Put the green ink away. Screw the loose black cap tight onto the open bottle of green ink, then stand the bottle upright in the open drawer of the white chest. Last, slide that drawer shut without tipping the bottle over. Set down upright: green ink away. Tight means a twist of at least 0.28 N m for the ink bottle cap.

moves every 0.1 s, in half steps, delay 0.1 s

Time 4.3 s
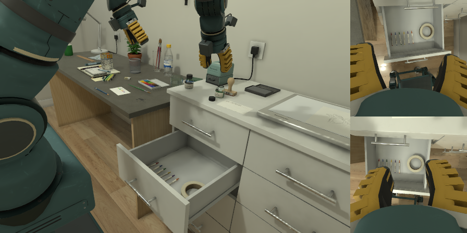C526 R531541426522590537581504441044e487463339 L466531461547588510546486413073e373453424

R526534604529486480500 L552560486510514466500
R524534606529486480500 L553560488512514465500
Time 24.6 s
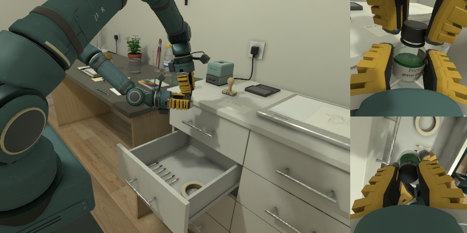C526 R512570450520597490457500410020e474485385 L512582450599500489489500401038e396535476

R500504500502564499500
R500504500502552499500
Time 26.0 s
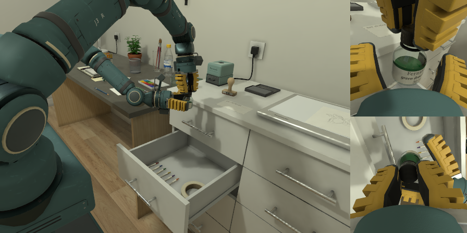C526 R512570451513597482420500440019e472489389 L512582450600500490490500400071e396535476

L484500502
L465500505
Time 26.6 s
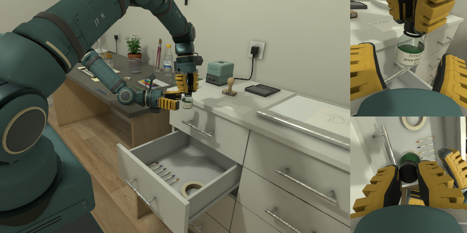C526 R512570451513597482420500440019e472489389 L501582452600500491491500400071e388532477

R481550456 L438482572499484526500
R473570442 L443480578499484530500
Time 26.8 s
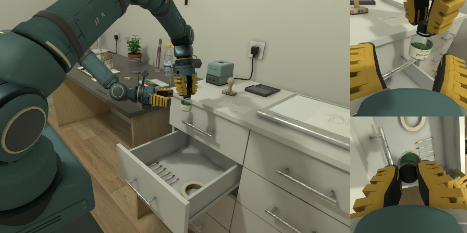C526 R511573448513597482420500440019e473488388 L494581458600507495495499400071e381525477

R468582435 L445480584499482530500
R469584437 L446480581498482529500
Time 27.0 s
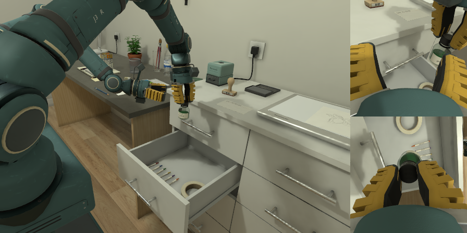C526 R509578444513597482420500440019e472486387 L489579464599514500500499400071e376516476

R471592443500498500500 L449482578500484528500
R477598451500494500500 L453482572499486526500
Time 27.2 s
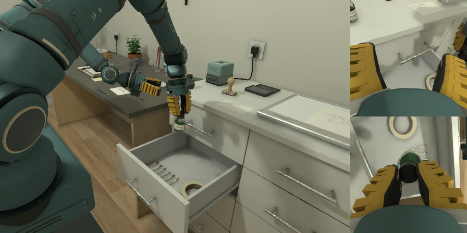C526 R506587437513597482420500440019e472486387 L483577472597525505506498400071e372507473

R485602467500488500500 L465488554499488520500
R489612478500482500500 L474490538500490515500
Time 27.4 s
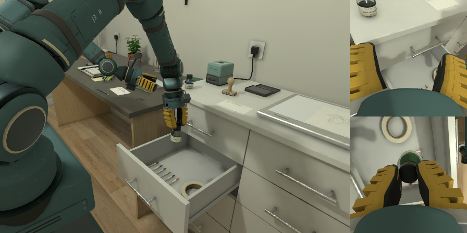C526 R503596432514597482421500439019e471488389 L478575480593534510511499401071e369501471

R494612490500478500500 L488496518
R499610496502478499500e513578534
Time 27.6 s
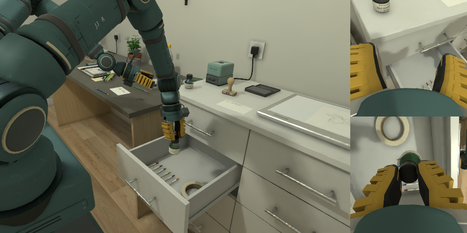C526 R501611428515597483425500434019e472494393 L474574486590541515516500401071e368497469

R500612500502476499500
R500612500500478500500
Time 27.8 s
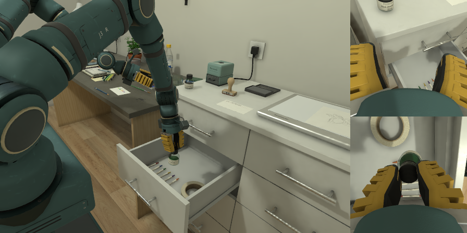C526 R501622428516597484431500428019e473502397 L473574487589542515517500401071e368496468

R500606500500480500500
R500598500500480500500
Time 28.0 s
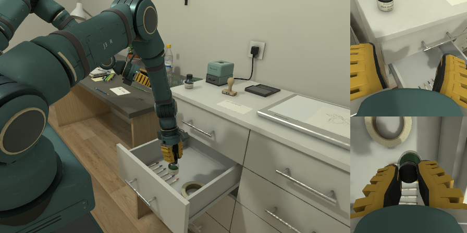C526 R501634428517597485437500423019e474512400 L474574487589542515517500401071e368496468

R500574500502484499500
R500552500
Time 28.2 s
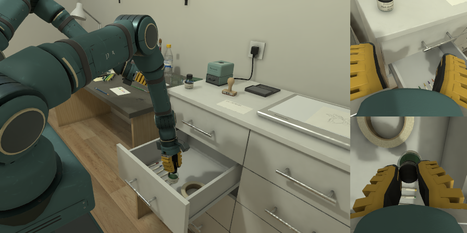C526 R501644428518597486442499418019e474521402 L474574487589542515517500401071e368496469

R501532502502496499500 L500500500
R500528500
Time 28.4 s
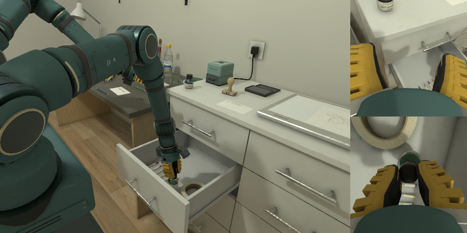C526 R501649428519597488445500416019e474526403 L474574487589542515517500401071e368496468

R500524500
R499524498
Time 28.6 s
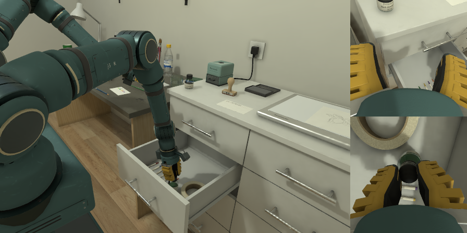C526 R501653428519597488446500416019e474529403 L474574487589542515517500401071e368496469

R500514500
hold
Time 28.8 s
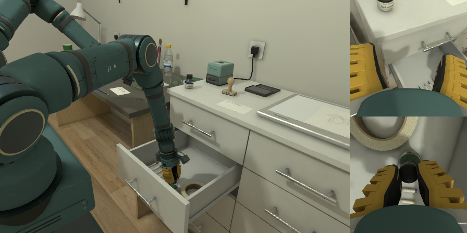C526 R501655428519597488446500416019e473531404 L474574487589542515517500401071e368496469

hold
hold
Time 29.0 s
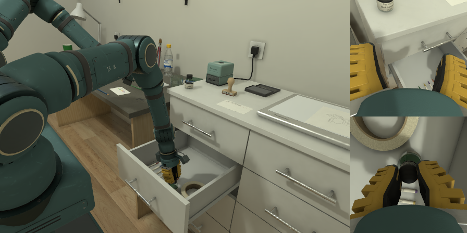C526 R501655428520597488446501416020e473531404 L473574486589542515517500401071e368496469

R500506500499500503529
hold
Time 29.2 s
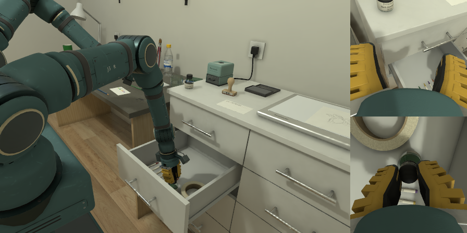C526 R501655428520597488446501416020e473531404 L474574486589542515517500401071e368496469

hold
hold
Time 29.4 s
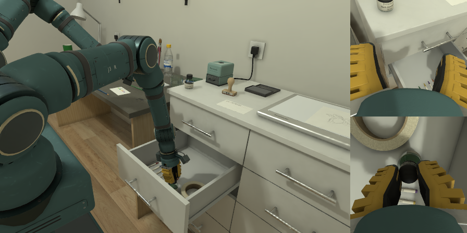C526 R501655428519597488446500416020e474531403 L474574486589542515517500401071e368496469

hold
hold
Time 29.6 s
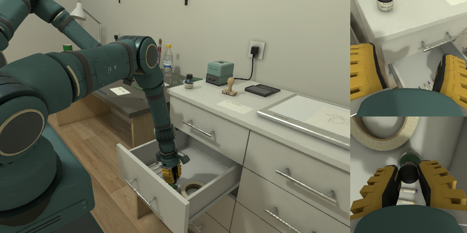C526 R501655428519597488446500416022e474532403 L474574486589542515517500401071e368496469

R500496500
R500482500
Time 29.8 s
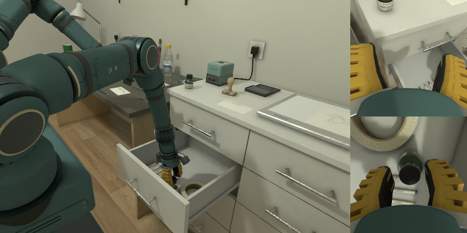C526 R501656428519597488446499416042e474532403 L474574487589542515517500401071e368496469

R500462500
R500432500
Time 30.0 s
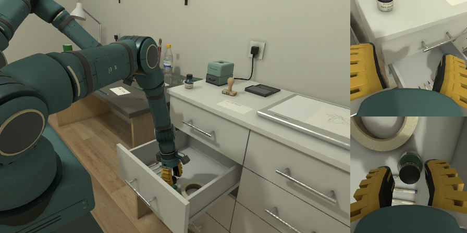C526 R501656428518597488446500416042e474531403 L474574487589542515517500401071e368496469

R499410498500502500500e500414485
R491398493502506499500e498402479
